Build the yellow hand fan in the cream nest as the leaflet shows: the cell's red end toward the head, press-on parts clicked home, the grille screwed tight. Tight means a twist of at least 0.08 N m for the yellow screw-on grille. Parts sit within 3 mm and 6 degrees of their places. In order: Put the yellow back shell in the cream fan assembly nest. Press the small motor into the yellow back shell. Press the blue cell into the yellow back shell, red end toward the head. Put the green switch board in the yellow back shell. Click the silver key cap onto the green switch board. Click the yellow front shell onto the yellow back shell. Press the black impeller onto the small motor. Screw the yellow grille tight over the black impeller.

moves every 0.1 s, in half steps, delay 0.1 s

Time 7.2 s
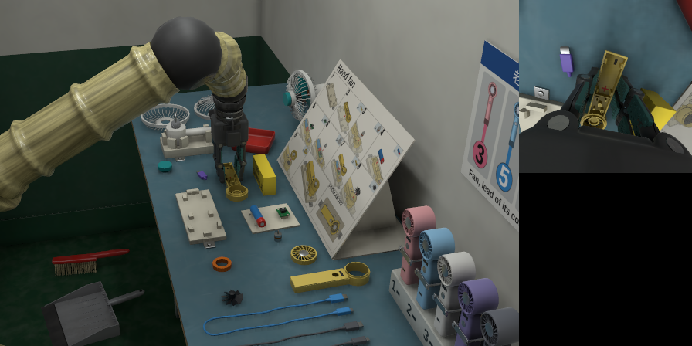C530 R486721635500600500597500523031e473606531

R494444489
R488440475
R479438454e486468441
R471440436e485468423
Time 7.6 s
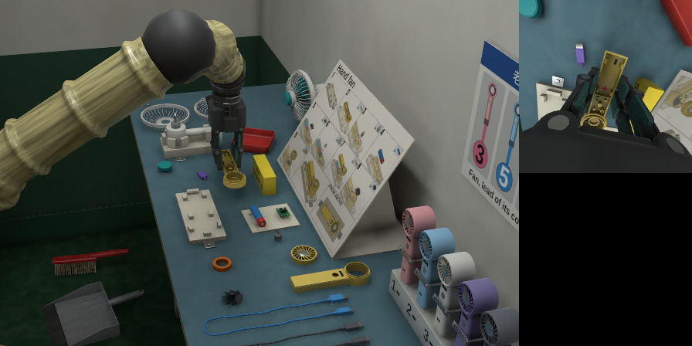C530 R485709631500600501597500523031e471601525

R468454420500498500500e485472411
R471472409e487480407
R474492403e489490407
R476506402498500502500e491500406
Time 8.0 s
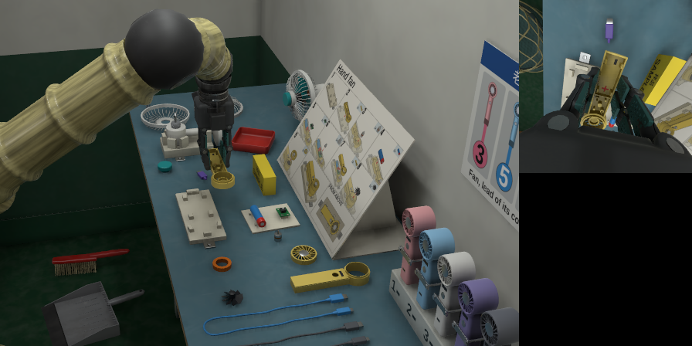C530 R478701613501600502597499524031e468595507

R478520402e493508410
R481528410e494514418
R483530426
R488530443
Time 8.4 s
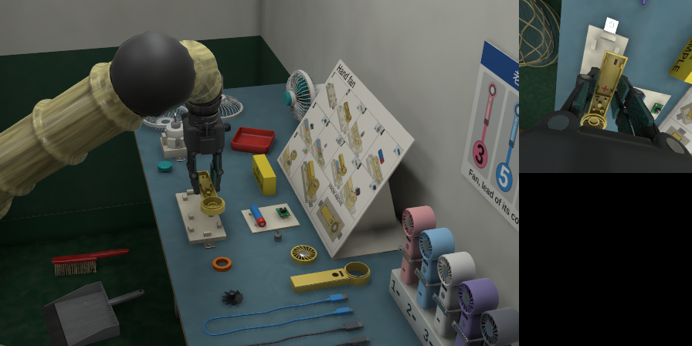C530 R474706593500600502597500525031e466596487

R491522463
R495514479
R497506490
hold
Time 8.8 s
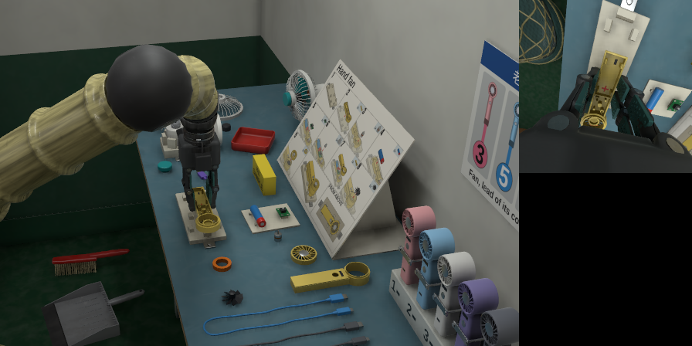C530 R472710586500600501597500524031e465598479

hold
hold
R496508517
R493516535
R489524550e516500558
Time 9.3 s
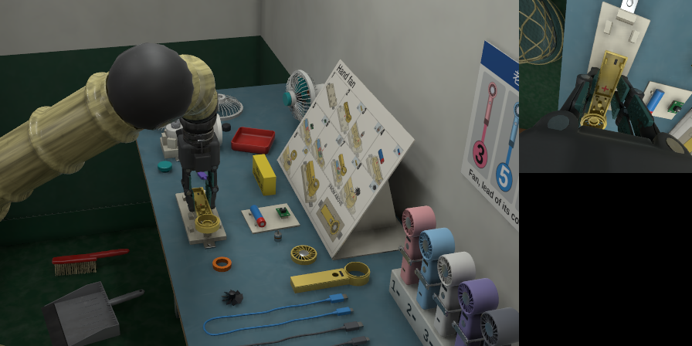C530 R472711588500600501597500524031e466598481

R487524552
R491524538
R495522521
R497518508
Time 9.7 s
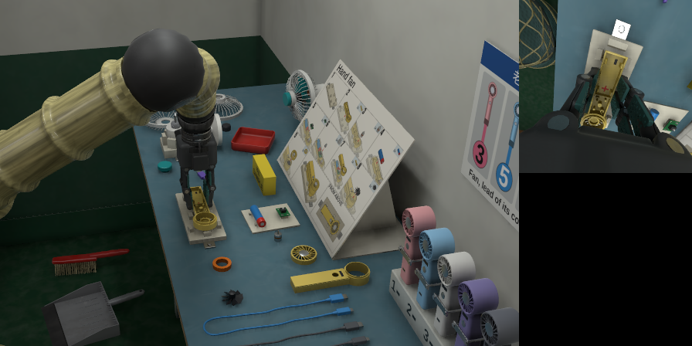C530 R470716597500600500597500524031e469597494

R499516504
R498510502
hold
hold
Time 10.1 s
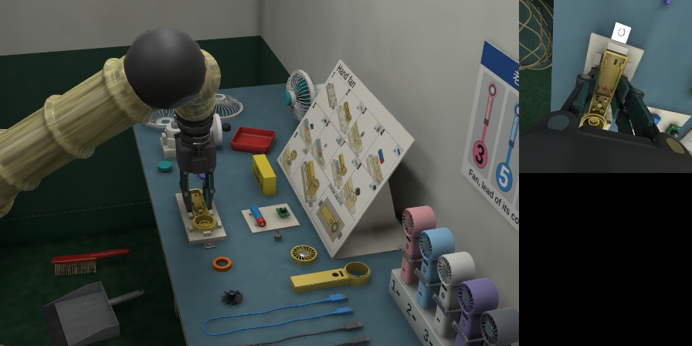C530 R470718598500600501597500524031e469598496

R500512500
R500520500
hold
hold
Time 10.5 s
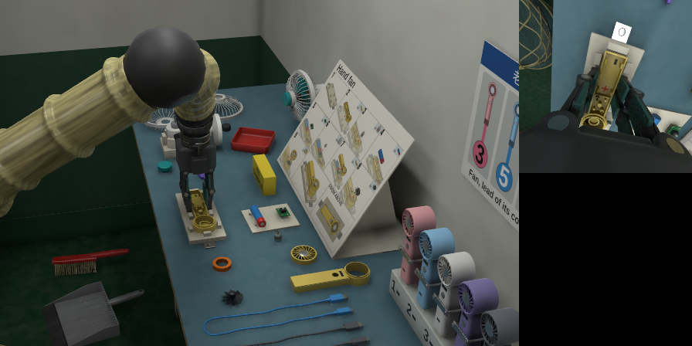C530 R469719598500600500597500524031e469598497

R500512500
R500504500
R500500500
R500498500
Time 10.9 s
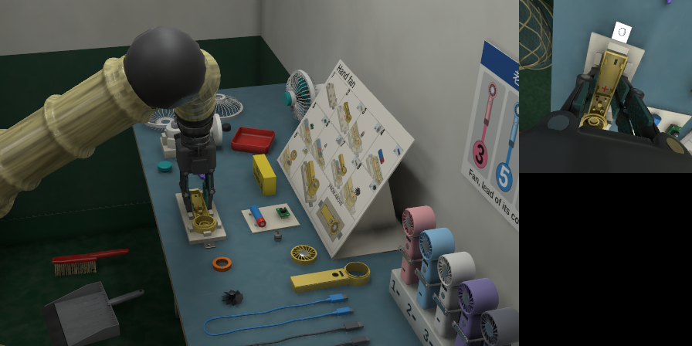C530 R469719598500600501597500524031e469598496

hold
R500496502
hold
hold
R500496500502500500513
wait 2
R500500500
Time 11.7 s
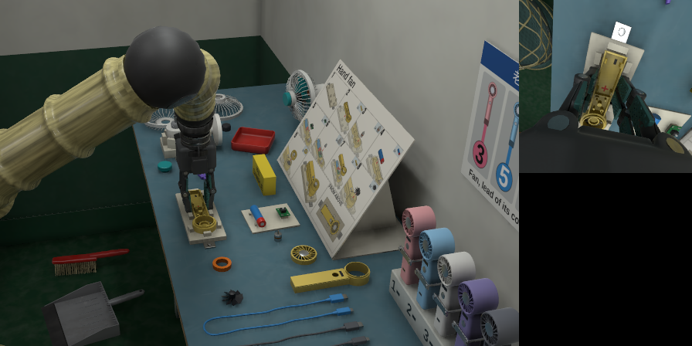C530 R470718598500600501597500524044e469597496

R500488500e501504492
R500466500e495498482
R508446497e488490471
R525432488e484488460
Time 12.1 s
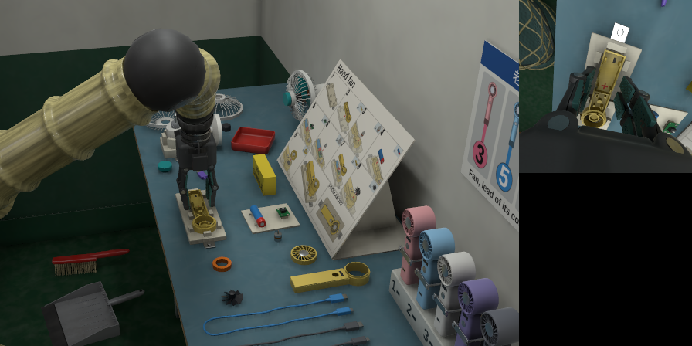C530 R470715598500600501597500524044e469597494

R547432475e485496452
R571444462498500500500e492508443
R586468453e500522445
R594490450e507528452
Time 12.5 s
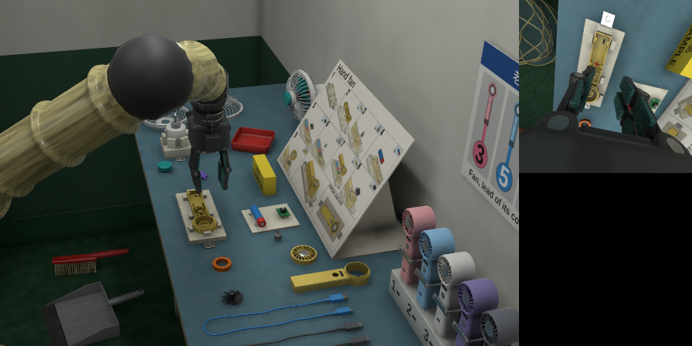C530 R479702593500600501597500524044e466597483

R596508448e510534460
R596520450e514536468
R587526455e513532478
R574526463e512526486
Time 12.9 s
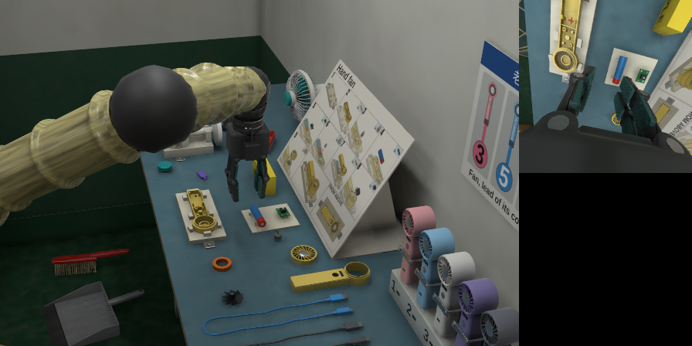C530 R502703581499600501597501524044e469606472

R553522474e509520493
R534516483e506514497
R517508492e504508499
R506502497
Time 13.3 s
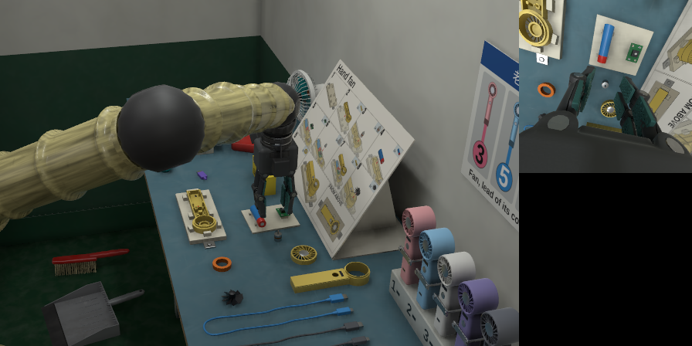C530 R513707575499600501597501524044e470609471

hold
hold
R500518502498500498486
R500536502
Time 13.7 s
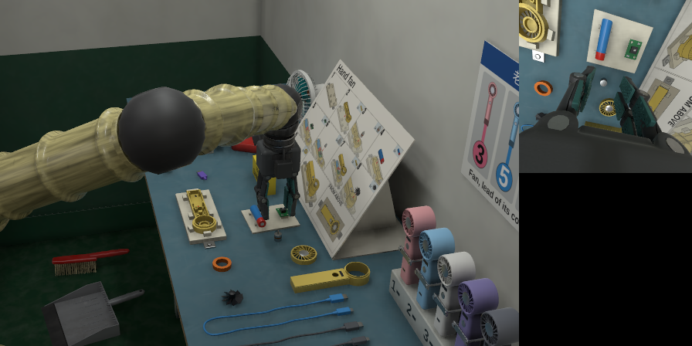C530 R513708575500600500597500524043e470609471

R500548502
R500548502
R498538500e511518505
R498524500
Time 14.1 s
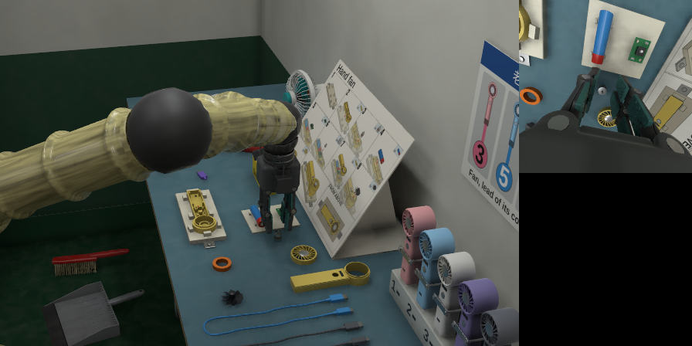C530 R513718576500600500597500524030e473612474

R498510500
hold
hold
hold
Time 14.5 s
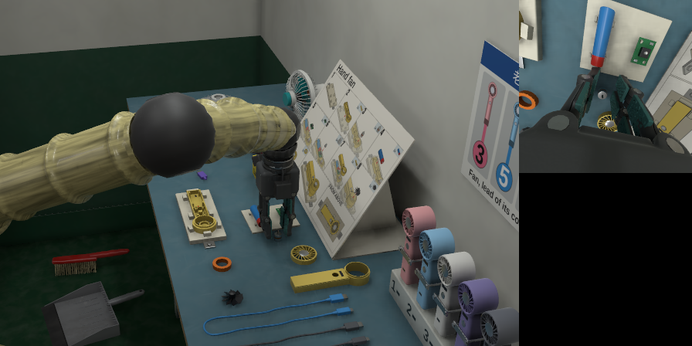C530 R513719576500600500597500524030e473613474

R500498500500500500470
hold
hold
hold
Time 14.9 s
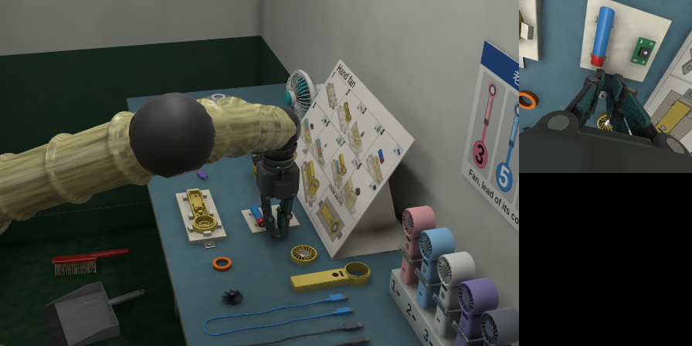C530 R513719576500600500597500524015e473613474

hold
hold
R498480500
R496458501
R486440504
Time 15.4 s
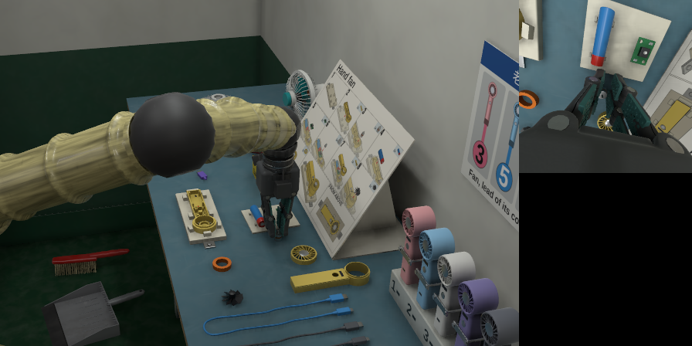C530 R513717575500600500597500524014e472611473

R473436506e482478486
R449438509e480474485
R427448512e478470487
R409470515e479470495
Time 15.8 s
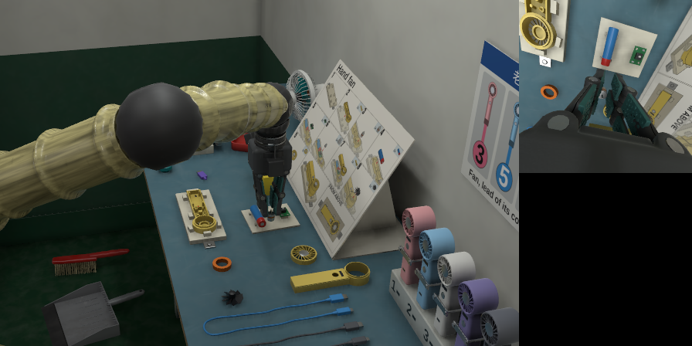C530 R505704577501600500597499524014e467605470

R402492518e484476500
R406512518e491482509
R412526519e498486516
R426532517
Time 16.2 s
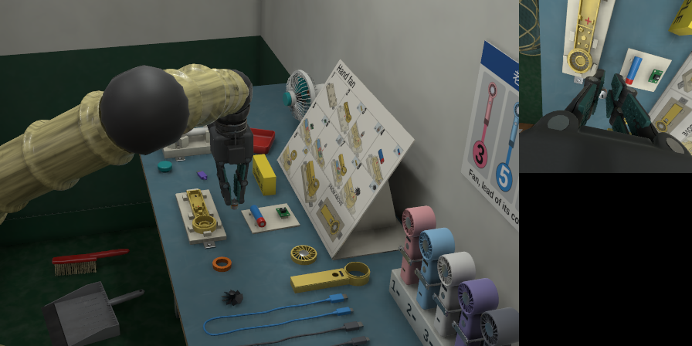C530 R485703580501600500597499524014e465600472

R443532512
R463524507
R477514505
R488506504
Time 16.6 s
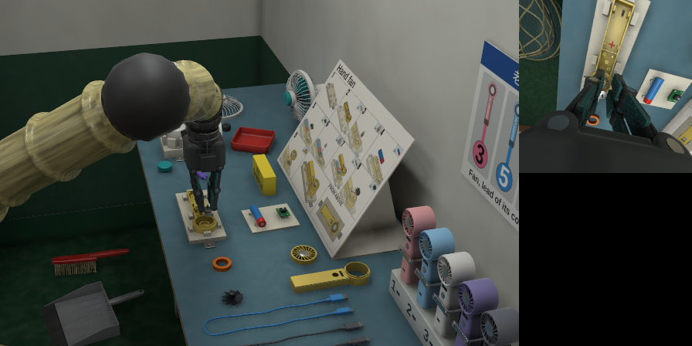C530 R475709582501600500597499524014e465599475

hold
hold
R500500502
R500500500
hold
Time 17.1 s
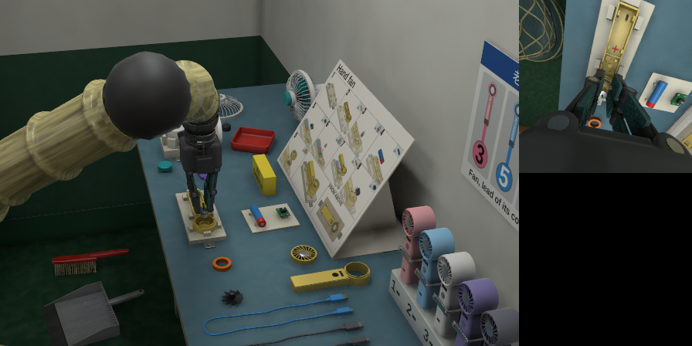C530 R473710583500600500597500524014e465599476

R500506500
R500520502
R500528502
R498526500
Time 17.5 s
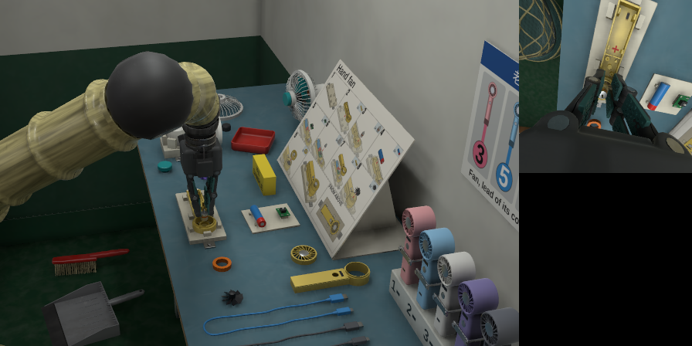C530 R473712583500600500597500524014e466599477

R498516498
hold
hold
hold
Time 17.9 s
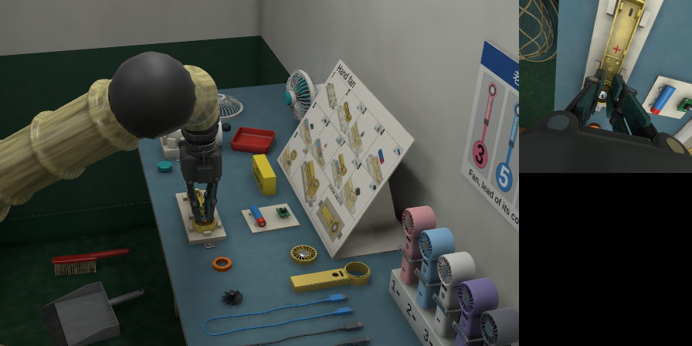C530 R473715583500600500597500524014e467600478

R498502502500500502510
R500502502500500502507
hold
R500500500
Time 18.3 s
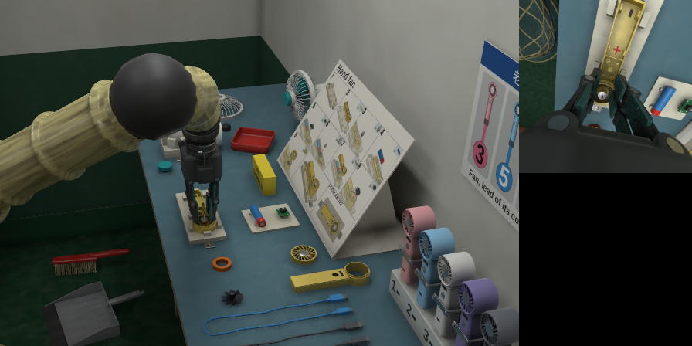C530 R474715583499600500597501524021e467600478

hold
R500494500e501504492
R500488500
R500488500
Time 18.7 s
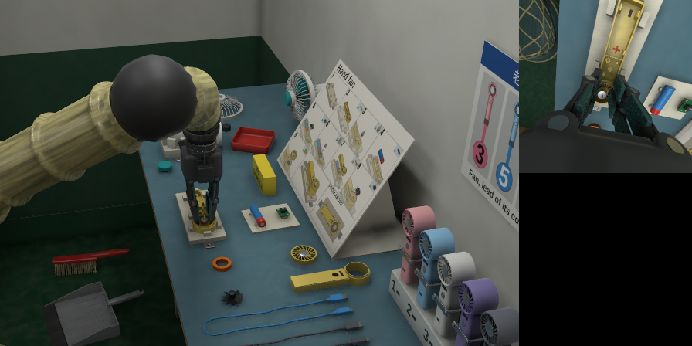C530 R474714583499600500597501524021e467601477

R498494500
hold
hold
R500500500500500500487
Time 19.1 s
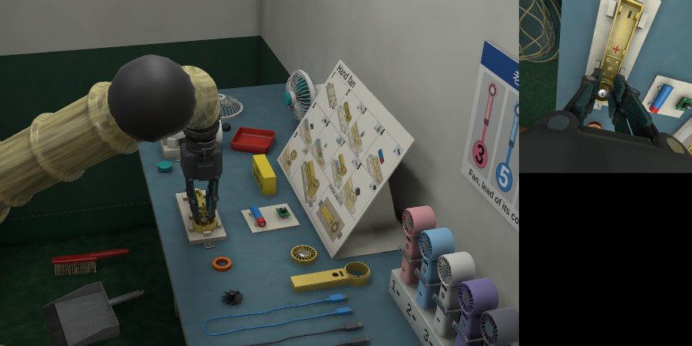C530 R473714583499600500597501524021e467601477

hold
hold
hold
hold
R500508500
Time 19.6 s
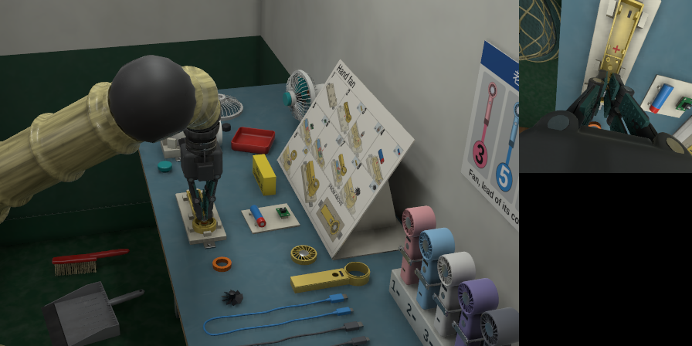C530 R473714583499600500597501524007e467601477

R500516500
R500518500
R498518502
R498520502
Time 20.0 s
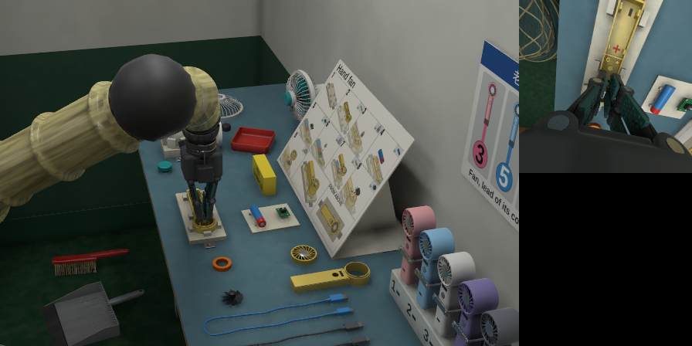C530 R474715583500600500597500524007e467600478

R500518500
R498510502
R498502502
hold
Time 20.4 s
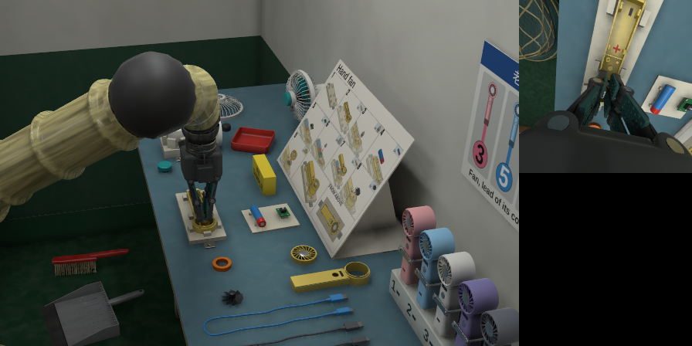C530 R473715583500600499597500524007e467600478

hold
R500502500502500500500
hold
hold
R500484500500500500525e498502488
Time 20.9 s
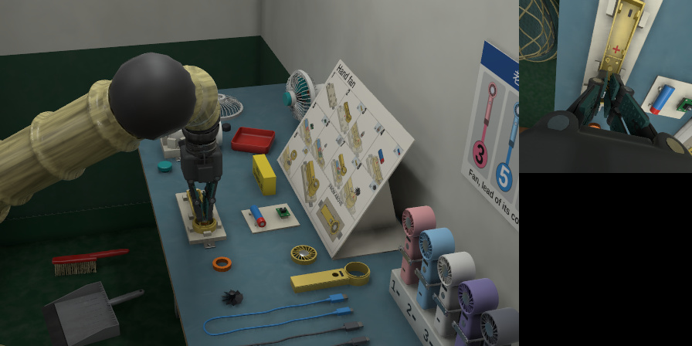C530 R474715583500600500597500524007e467600478

R502464502
R513450506
R528446512500498500500
R553456521500496500500
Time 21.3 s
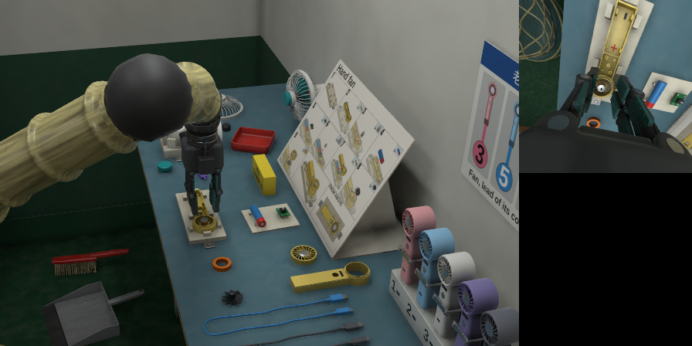C530 R475708583500600500597500524032e465599476

R573470528500496500500e511508521
R581492533500496500500e521516533
R580510535e524518541
R567522531500498498500e524518541
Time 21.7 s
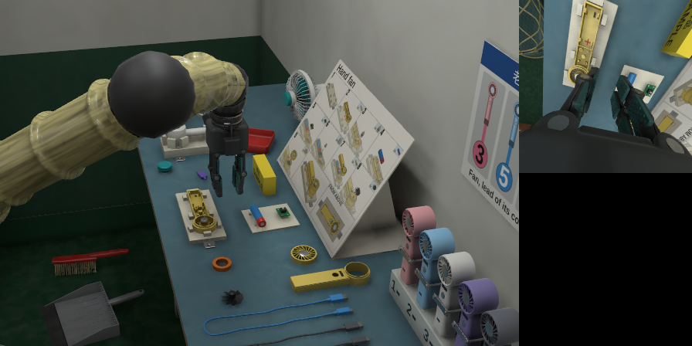C530 R489702589499600500596501527032e467600480

R550524523500496498500
R533518516
R518512510
R507506505
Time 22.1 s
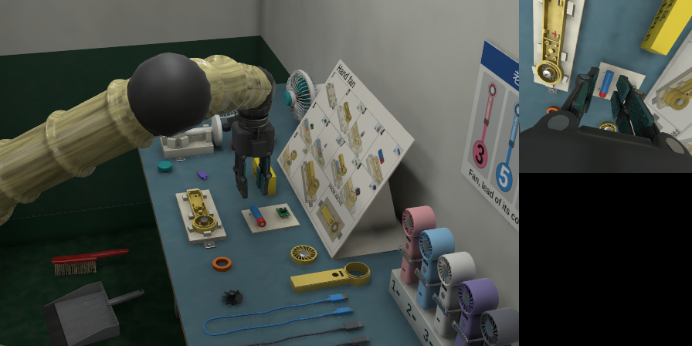C530 R501706594499600500596501529032e471604487

R501502504
hold
hold
R500516498
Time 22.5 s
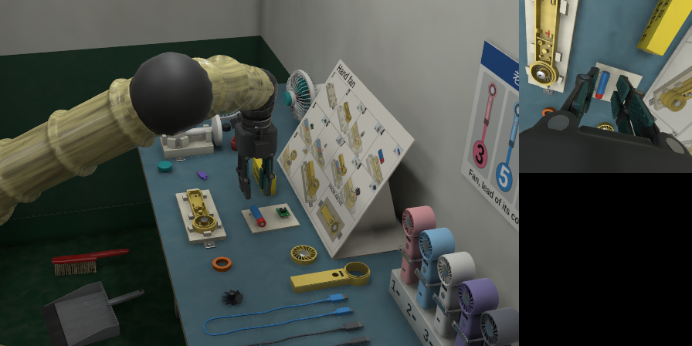C530 R502707595500600500596500529032e472604488

R500536500
R498550502
R498550502500502500500e514520510
R500538500
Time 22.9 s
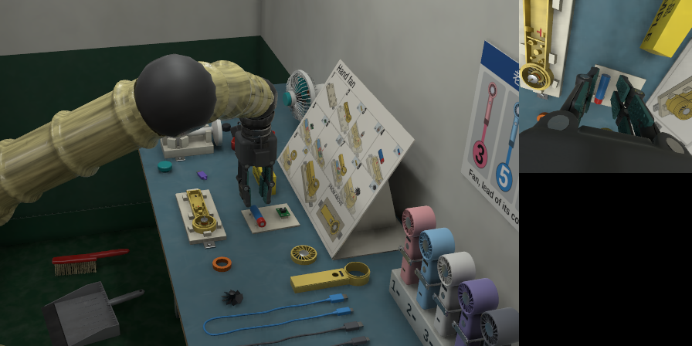C530 R502714595500600500596500529032e473606490

R500524498
hold
hold
hold
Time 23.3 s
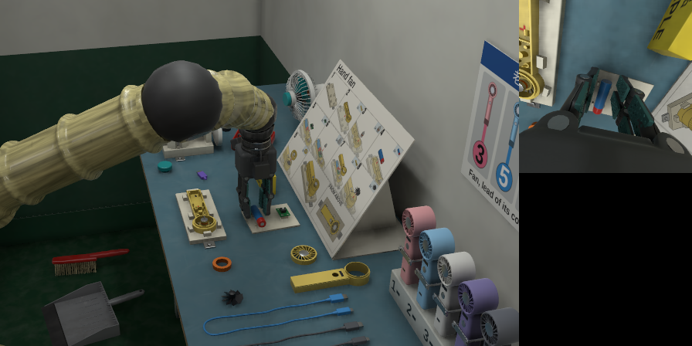C530 R502719595500600500596500528032e475608491

hold
R500500502500500500468
hold
hold
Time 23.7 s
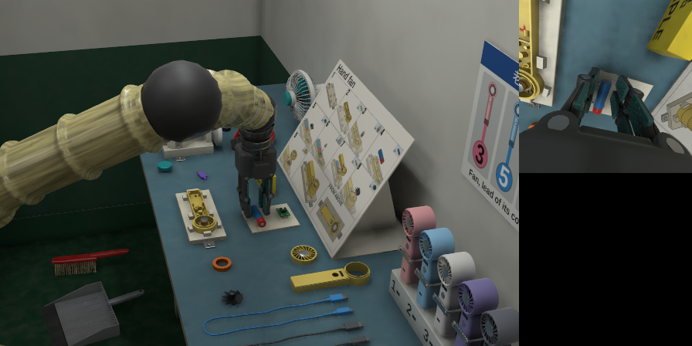C530 R502719595500600500596500528017e475608491

hold
hold
hold
R498478500
R494454501
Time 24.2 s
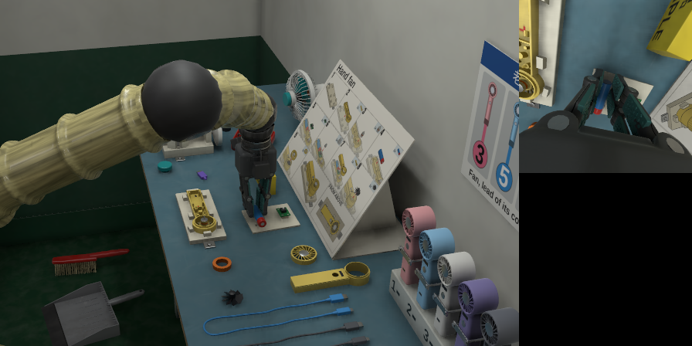C530 R502718595500600500596500528017e474608491

R475436510
R452434519500502500500e479468497
R429446528500504500500e479466509
R412466535e481464523
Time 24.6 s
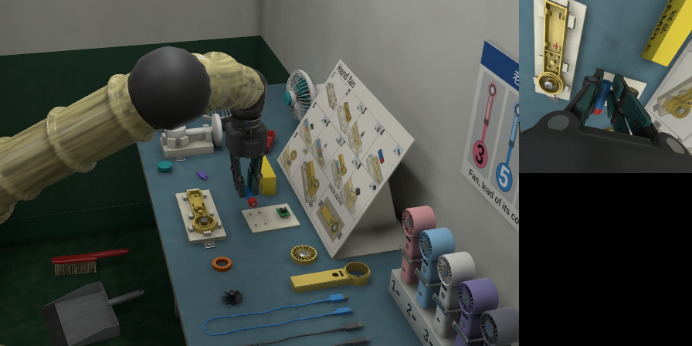C530 R492705598500600501596500527017e470600490

R404492538500502500500e485470536
R406514538500504502500e490476544
R420528532e494486545
R439532525500502502500e500494540
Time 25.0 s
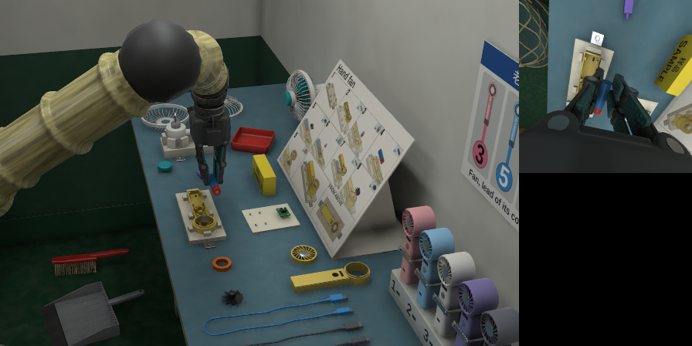C530 R473706606500600500597500525017e467595499

R460526516
R477516509
R488508502
R494504503
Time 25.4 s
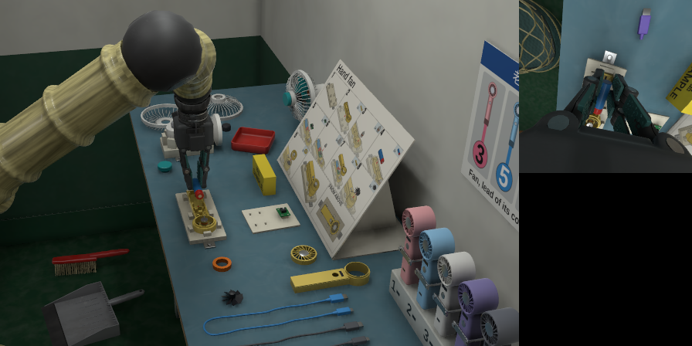C530 R467710608500600500597500524017e467594504

R498500502
hold
hold
hold
R500512500
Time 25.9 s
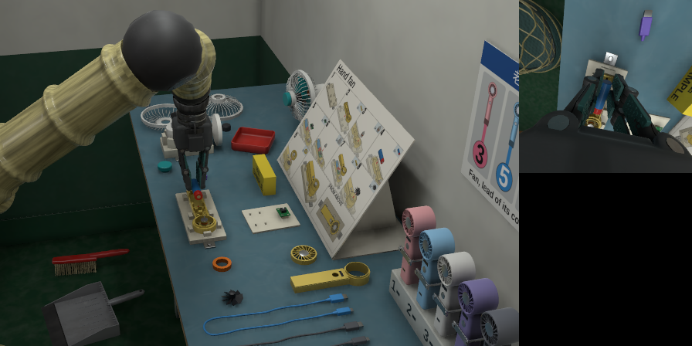C530 R467711608500600500597500524017e467594504

R500524498
R500526498
R500520500
R498510500
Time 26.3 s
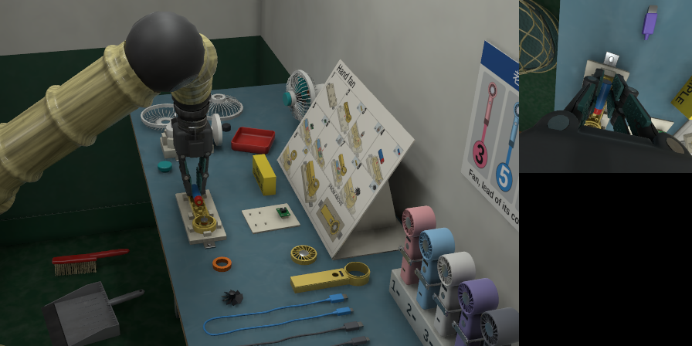C530 R467715608500600500597500525017e468595505

hold
R500500500
hold
R500500500500500500510
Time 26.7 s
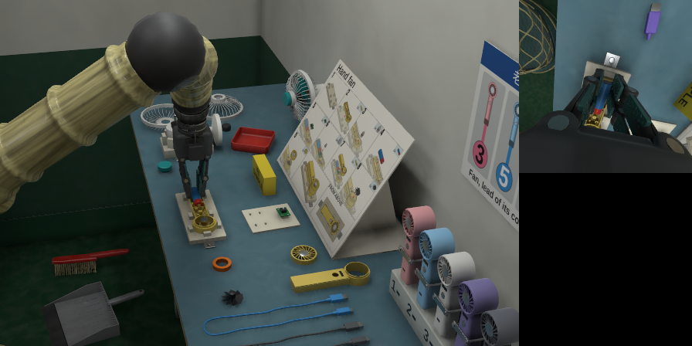C530 R467716608500600500597500524017e468595506

R500500500500500500507
hold
hold
hold
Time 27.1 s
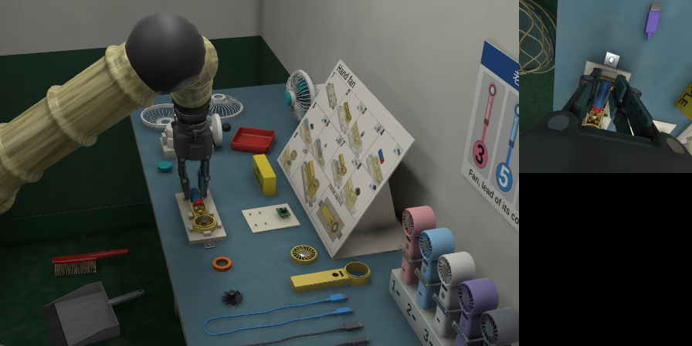C530 R467716608500600500597500524024e468596506

R500492500
R501484496e500500484
R504484483
R506492473
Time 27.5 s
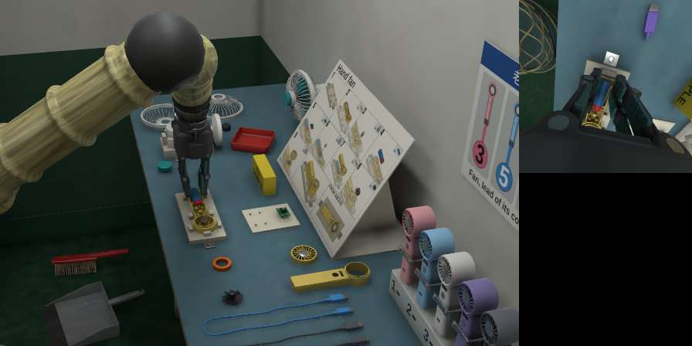C530 R467714607500600501597500524024e468595503

R505498475
R504498483
R501500492
hold
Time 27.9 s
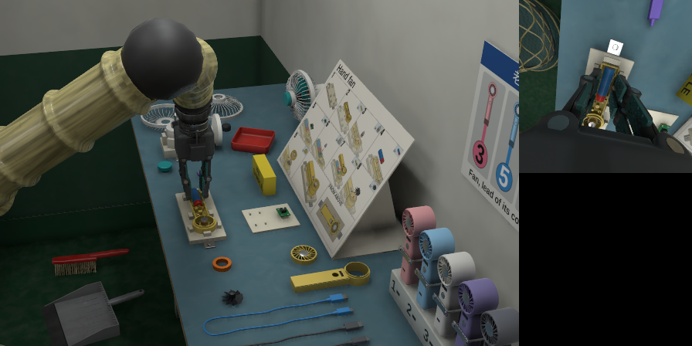C530 R468713603500600501597500524024e468595499

R500500500
hold
R500498500500500500483
hold
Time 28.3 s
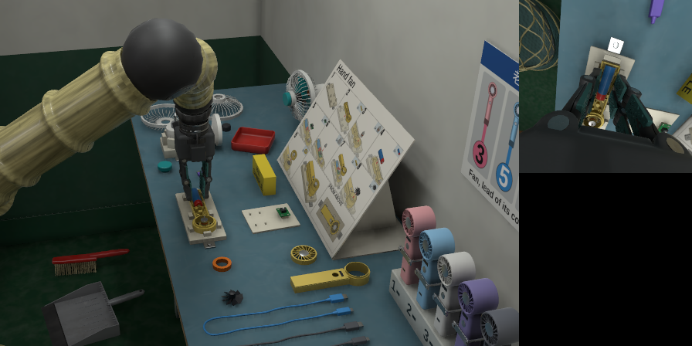C530 R468713602500600500597500524020e468595499

hold
hold
R500502500
R500510500
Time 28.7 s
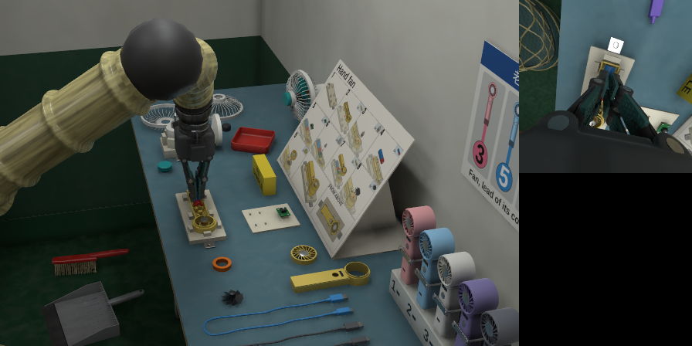C530 R469713602500600501597500524005e468595499

R498516500
R498516502
R498518502500500500497
R500520500
